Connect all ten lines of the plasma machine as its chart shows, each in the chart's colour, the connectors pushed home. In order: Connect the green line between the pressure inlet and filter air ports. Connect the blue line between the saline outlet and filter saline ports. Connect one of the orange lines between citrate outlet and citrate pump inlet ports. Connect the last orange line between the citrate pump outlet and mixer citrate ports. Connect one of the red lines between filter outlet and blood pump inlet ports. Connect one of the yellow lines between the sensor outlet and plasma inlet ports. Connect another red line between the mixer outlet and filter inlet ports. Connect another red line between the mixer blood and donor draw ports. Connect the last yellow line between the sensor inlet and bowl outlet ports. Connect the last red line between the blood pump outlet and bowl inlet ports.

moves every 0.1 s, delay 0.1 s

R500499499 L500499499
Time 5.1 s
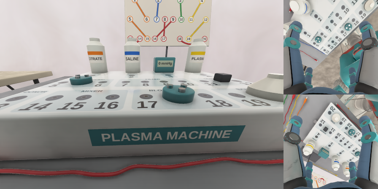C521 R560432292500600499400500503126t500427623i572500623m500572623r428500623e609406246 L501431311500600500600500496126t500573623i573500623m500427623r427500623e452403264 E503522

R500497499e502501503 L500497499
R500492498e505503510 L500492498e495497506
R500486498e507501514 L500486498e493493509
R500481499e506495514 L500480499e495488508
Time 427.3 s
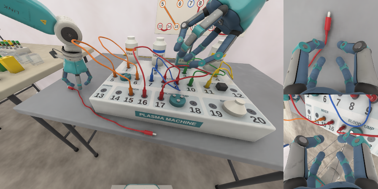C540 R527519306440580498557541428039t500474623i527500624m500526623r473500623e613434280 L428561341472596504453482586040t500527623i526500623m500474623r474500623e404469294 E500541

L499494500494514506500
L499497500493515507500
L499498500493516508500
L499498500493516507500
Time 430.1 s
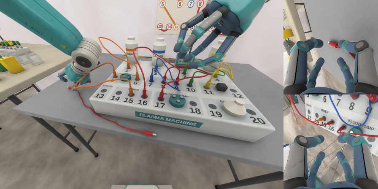C540 R527519306440580498557541428039t500474623i527500624m500526623r473500623e613435280 L424559341432566531572553545044t500529623i529500623m500471623r472500623e422467298 E500541

hold
Lt500499500i498500500
L495501500t500495500i495500500m500504500r505500500
L488504501501499500500
L482508501501498499500m500504500
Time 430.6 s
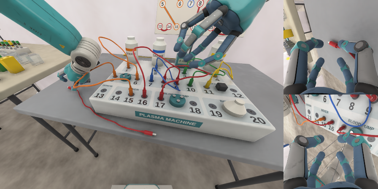C540 R526519306440580498557541428039t500474623i527500624m500526623r473500623e613434280 L423559341432566531572553545042t500527623i527500623m500472623r472500623e421468298 E500541

L479510502501498499500t500495498i492500497m500507498r507500498
L483511502t500499500i499500500m500502500r501500500
L491511501501500500500t500501500
L496509500t500502501
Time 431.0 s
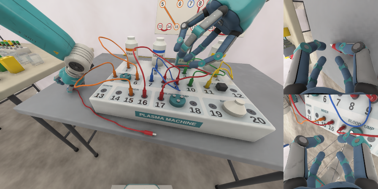C540 R527519306440580498557541428039t500474623i527500624m500526623r473500623e613434280 L415564342432567530571552547031t500522622i521500622m500478622r479500622e417471297 E500541

L498506500e496510498
L499504499i501500500e496506498
Lt500502501r497500501
Lt500497501i495500500m500504500r502500501
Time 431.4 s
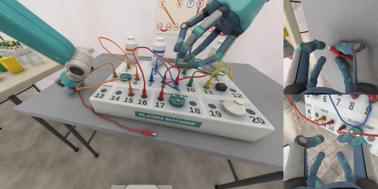C540 R527519306440580498557541429039t500474623i527500624m500526623r473500623e612435281 L414566343432566531571551548032t500522622i523500623m500477623r479500622e416474297 E500541

hold
Lt500497501i495500500m500504500r502500501
Lt500497501i494500500m500504500r502500501
Lt500502501i494500500m500504500r497500501
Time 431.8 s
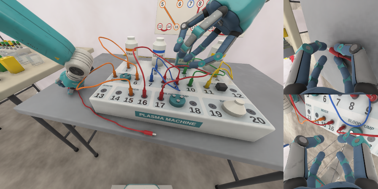C540 R527519306440580498557541428039t500474623i527500624m500526623r473500623e612435281 L414566343432567531572551547024t500517622i519500623m500480623r482500622e416474297 E500541

Li494500499m500504500r497500501
Li494500499m500505500
Li494500500m500505500
Lm500505500
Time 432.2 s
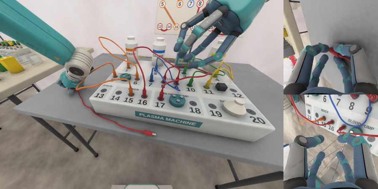C540 R526519306440580498557541428039t500474623i527500624m500526623r473500623e612434281 L414567343432566531572551547019t500517622i513500623m500484623r483500622e416474297 E500541

Li495500500m500505500
Li494500500m500505500
Li494500500m500505500
Lt500502501m500505500
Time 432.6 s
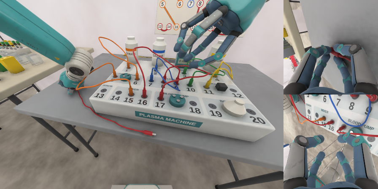C540 R527519306440580498557541428039t500474623i527500624m500526623r473500623e612434281 L414567343432566531571551547014t500517622i507500624m500490623r483500622e416474297 E500541

Lm500506499
Lt500498499i492500495m500507496r502500499
Lt500490496i481500488m500517489r513500494
Lt500484491i473500479m500526480r522500487
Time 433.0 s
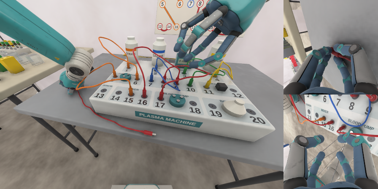C540 R527519306440580498557541428039t500474623i527500624m500526623r473500623e612434281 L414567343432566531571551547012t500517622i505500624m500492624r483500622e416474297 E500541

Lt500483490i471500476m500528478r524500485
Lm500527479
Lm500526479
hold
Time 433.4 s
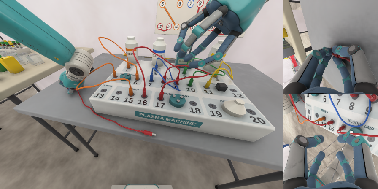C540 R527519306440580498557541428039t500474623i527500624m500526623r473500623e613434280 L414567343432566531571551547006t500513621i504500623m500494623r485500621e416475297 E500541

hold
R498498499502497500500t500499500i501500500m500501500r499500500 L500492499
R497498499504494500500 L500482499
R495497500506490499500 L500465500500499499500t500489493i476500481m500523483r520500488
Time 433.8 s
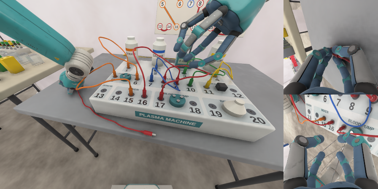C540 R526519306440580498558542430039t500473623i527500624m500526623r473500623e613435280 L414566343432566531571552547005t500512621i503500623m500494622r485500621e416474297 E500541

R493496499508487499500m500501500 L500452500500499498500t500492496i480500486m500519487r516500492
R491495499509485499500 L500444499500499496500
R491495499510484499500 L500443499499498495500
R491495500510484499500 L500442500499498494500t500491495r516500491
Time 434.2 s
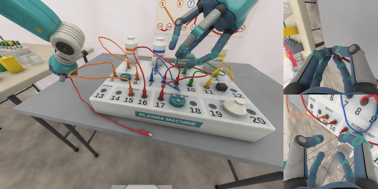C540 R523518306442581496570548447041t500473623i528500624m500528623r472500623e611436282 L414547343434569530573549548006t500513621i503500623m500493623r485500621e410458295 E500541

R491496500510484499500 L500442500499498493500
R492496500510485499500 L500442500499497491500
R493496500510485499500 L499443499498496489500e481466479
R492495500509484499500 L499442499498496488500e482469478
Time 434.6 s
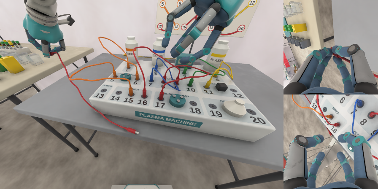C540 R520516306444582495580553473041t500473623i528500624m500528623r472500623e609437284 L414522343441576527576541550007t500513621i503500623m500493623r485500621e401441288 E500541

R493496500509484498500 L500443500498496487500e483474478
R493496500510485499500 L499444501498495485500
R492496500510485499500 L499447500498494484500
R492496500510484499500 L499450500498494483500
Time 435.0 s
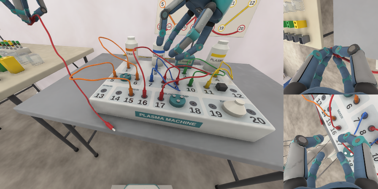C540 R516515307446584494584554501041t500473623i528500624m500528623r472500623e606438286 L414498343457588521580526554007t500513621i503500623m500493623r485500621e393429278 E500541

R493496500510484499500 L499453500498495482500
R493496501510484499500 L499455500498495482500
R493496501510484499500 L500456499497494483500
R492495500510484499500 L502455497497494482500
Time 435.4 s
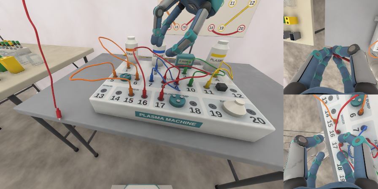C540 R513514307449586494581551529041t500473623i528500624m500528623r472500623e604439288 L414478343480597516580506560007t500513621i503500623m500493623r485500621e388426272 E500541

R493496500509484499500e491497503 L505455495498494482500
R492496500510484499500e491497503 L509456492498494483500
R492496500510484499500e494500503 L512458490498495483500
R493495500510484499500e493503504 L516465487498495482500
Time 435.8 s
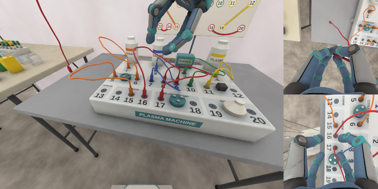C540 R510513308452587494571543555041t500473623i528500624m500528623r472500623e600439289 L417459341506599512573488567007t500513621i503500623m500493623r485500621e387423269 E500541

R493496500510484499500e493501503 L519473485498494482500
R492496500510484499500e493500503 L523479481497494483500
R492496500510484499500 L526482479498495484500
R493496500510484499500 L529486478498496486500
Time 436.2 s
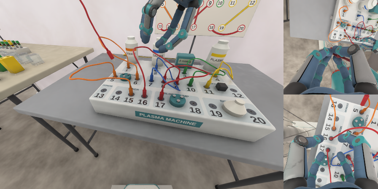C540 R507512308454589496555532577041t500473623i528500624m500528623r472500623e597439291 L426446334531594510562472573007t500513621i503500623m500493623r485500621e385421266 E500541

R493496500510484498500 L530490477498496487500e490499487
R493496500510484499500 L530494477498496488500e490499486
R492495500510484499500 L529497477499497490500
R493495500510485499500 L528499478499498492500
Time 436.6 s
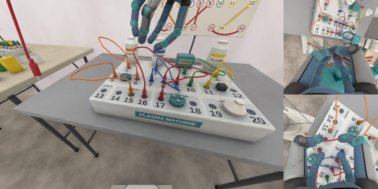C540 R503511309456590498534519592041t500473623i528500624m500528623r472500623e594439292 L440442325549587510551462577007t500513621i503500623m500493623r485500621e381421260 E500541

R493496500510485499500 L525499481499498493500
R492496500510484499500 L521499483499498494500
R492496501510484499500 L518499486499499495500
R493496500510484499500 L514499489500499497500
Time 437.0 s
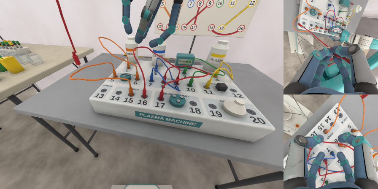C540 R500509309457590501511504599041t500473623i528500624m500528623r472500623e591439293 L451442317558581511544458579007t500513621i503500623m500493623r485500621e378422257 E500541

R493496500510484499500 L511499491500500498500
R493496500510484498500 L508499493500500499500
R492496500510484498500 L505499496
R492496500510484499500e493498501
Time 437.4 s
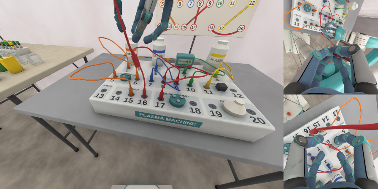C540 R497508310458591505486488598041t500473623i528500624m500528623r472500623e588440294 L456442313560579511542457580007t500513621i503500623m500493623r485500621e377421256 E500541

R493496500509484499500e494498501
R493496500509484499500
R493496500509485499500
R495497500507489499500
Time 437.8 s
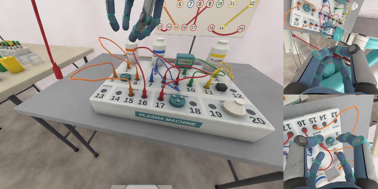C540 R494507310458590507462475589041t500473623i528500624m500528623r472500623e586439294 L457442313560579511542457580007t500513621i503500623m500493623r485500621e378421256 E500541

R497497500505493500500
hold
hold
hold
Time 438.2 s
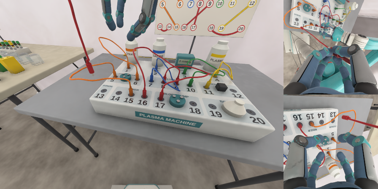C540 R492506310457590509452469582041t500473623i528500624m500528623r472500623e585440294 L457442313560579511542457580007t500513621i503500623m500493623r485500621e378421256 E500541

hold
hold
hold
hold
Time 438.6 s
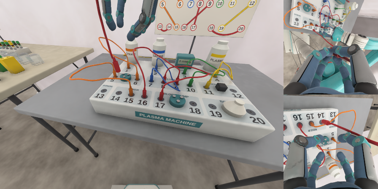C540 R492506310457590509452469582041t500473623i528500624m500528623r472500623e585440294 L457442313560579511542457580007t500513621i503500623m500493623r485500621e378421256 E500541

hold
hold
hold
hold
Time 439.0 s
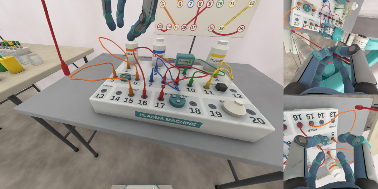C540 R492506310457590509452469582041t500473623i528500624m500528623r472500623e585440294 L457442313560579511542457580007t500513621i503500623m500493623r485500621e378421256 E500541

hold
hold
hold
hold
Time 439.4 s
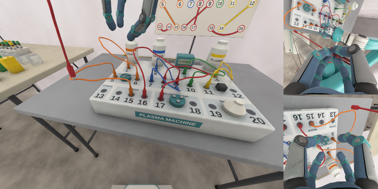C540 R492506310457590509452469582041t500473623i528500624m500528623r472500623e585440294 L457442313560579511542457580007t500513621i503500623m500493623r485500621e378421256 E500541

hold
hold
hold
hold
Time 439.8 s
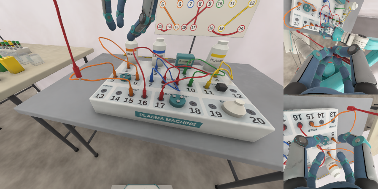C540 R492506310457590509452469582041t500473623i528500624m500528623r472500623e585440294 L457442313560579511542457580007t500513621i503500623m500493623r485500621e378421256 E500541

hold
hold
hold
hold
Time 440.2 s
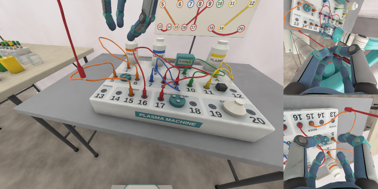C540 R492506310457590509452469582041t500473623i528500624m500528623r472500623e585440294 L457442313560579511542457580007t500513621i503500623m500493623r485500621e378421256 E500541

hold
hold
hold
hold
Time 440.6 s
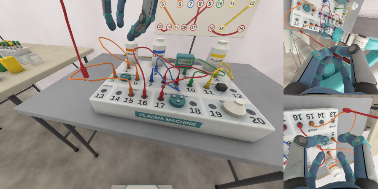C540 R492506310457590509452469582041t500473623i528500624m500528623r472500623e585440294 L457442313560579511542457580007t500513621i503500623m500493623r485500621e378421256 E500541

hold
hold
hold
hold
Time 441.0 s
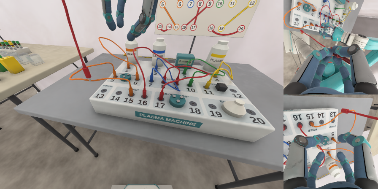C540 R492506310457590509452469582041t500473623i528500624m500528623r472500623e585440294 L457442313560579511542457580007t500513621i503500623m500493623r485500621e378421256 E500541

hold
hold
hold
hold
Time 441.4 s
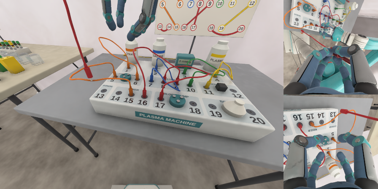C540 R492506310457590509452469582041t500473623i528500624m500528623r472500623e585440294 L457442313560579511542457580007t500513621i503500623m500493623r485500621e378421256 E500541

hold
hold
hold
hold
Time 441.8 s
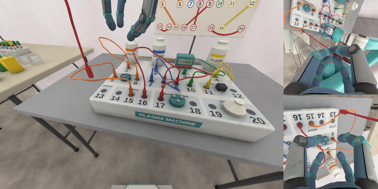C540 R492506310457590509452469582041t500473623i528500624m500528623r472500623e585440294 L457442313560579511542457580007t500513621i503500623m500493623r485500621e378421256 E500541

hold
hold
hold
hold
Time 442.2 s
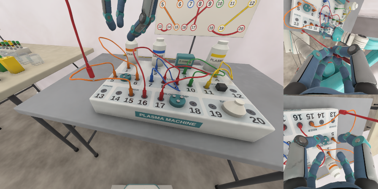C540 R492506310457590509452469582041t500473623i528500624m500528623r472500623e585440294 L457442313560579511542457580007t500513621i503500623m500493623r485500621e378421256 E500541

hold
R494505496500500501500
R487512492501499503500
R479520487501499506500
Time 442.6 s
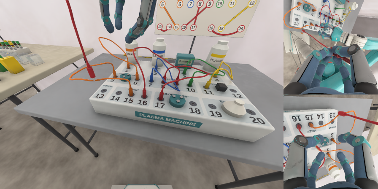C540 R490508309456589509452468582041t500473623i528500624m500528623r472500623e584440295 L457442313560579511542457580007t500513621i503500623m500493623r485500621e378421256 E500541

R473526484501500508500
R471528483501500508500
R473525485502499507500t500503500i496500500m500496500r503500500
R477520491501499505500t500510496i484500494m500485495r515500495e480515504
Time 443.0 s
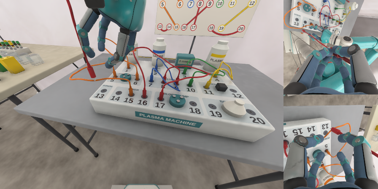C540 R479520303446584510456462581041t500473623i528500624m500528623r472500623e577447298 L457442313560579511542457580007t500513621i503500623m500493623r485500621e378421256 E500541

R482515497t500503500i496500500m500497500r503500500e482511502
R487509501t500507497i489500496m500490496r510500496e487510502 Le500499499
R491505501t500514494i480500490m500480490r519500490e490506501
R494502501t500498501i504500501m500503501r497500501e495505501
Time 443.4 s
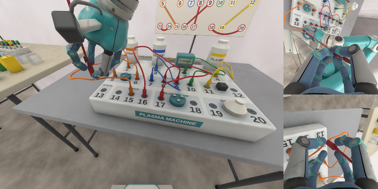C540 R471525302444582510456460581023t500481621i517500621m500518621r482500620e569453299 L457442313560579511542457580007t500513621i503500623m500493623r485500621e378421256 E500541

R496502500m500509504r491500504e495503500
Ri515500505m500515506r486500506e498501500
Ri507500503m500507503r493500503
Ri502500501r498500501
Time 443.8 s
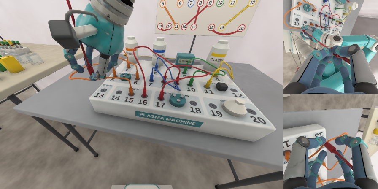C540 R470527302444582510456460581031t500477623i523500623m500522623r477500623e567454299 L457442313560579511542457580007t500513621i503500623m500493623r485500621e378421256 E500541

R500499499 L500499498
hold
hold
hold
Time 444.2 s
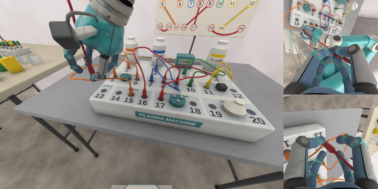C540 R470527302444582510456460581033t500477623i523500623m500524624r476500623e567454299 L457442313560579511542457580007t500513621i503500623m500493623r485500621e378421256 E500541

hold
R502499499t500503501i497500500m500496500r503500500
R503499499t500508497i487500495m500486494r513500495
Rt500503500i497500500m500496499r503500500
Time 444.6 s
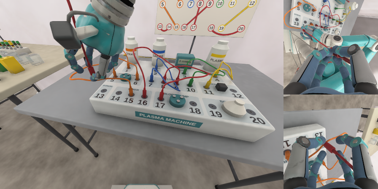C540 R470527302444582510456460581030t500478623i522500623m500522624r478500623e567454299 L457442313560579511542457580007t500513621i503500623m500493623r485500621e378421256 E500541

Rt500504500i496500500m500496500r504500500
Ri499500502r501500502
Rt500503501i497500501m500498501r503500501
Rt500503499i496500499m500496499r504500499
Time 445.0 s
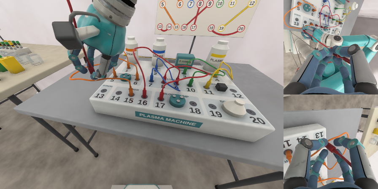C540 R470527302444582510456460581019t500483623i516500623m500516623r484500623e568454299 L457442313560579511542457580007t500513621i503500623m500493623r485500621e378421256 E500541

Rt500518490i474500484m500474484r526500484
Rt500502500i498500500m500498500r502500500
Rt500509496i485500492m500487493r515500492
Rt500521486i471500477m500472478r529500477
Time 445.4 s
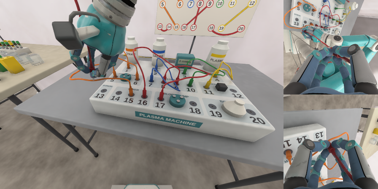C540 R470527302444582510456460581010t500487622i512500622m500511622r488500622e568454299 L457442313560579511542457580007t500513621i503500623m500493623r485500621e378421256 E500541

Rt500526479i464500466m500466468r535500467
Rt500521484i469500474m500471476r530500474
Rt500518487i473500479m500474481r527500479
Rm500475482
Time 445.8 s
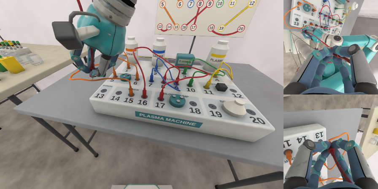C540 R470527302444582510456460581006t500490621i510500621m500510620r490500621e568454299 L457442313560579511542457580007t500513621i503500623m500493623r485500621e378421256 E500541

Rm500474480
Ri472500478r528500478
Rt500522483i468500472m500469474r532500472
Rt500530472i461500455m500462457r539500455
Rt500530471i460500453m500461455r540500453
Rt500530471i460500453r540500452
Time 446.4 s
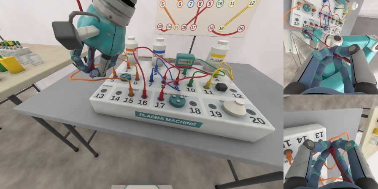C540 R470527302444582510456460581006t500490621i510500620m500509620r490500621e568454299 L457442313560579511542457580007t500513621i503500623m500493623r485500621e378421256 E500541

hold
hold
R500492499 L500507500
R500487500 L499517502
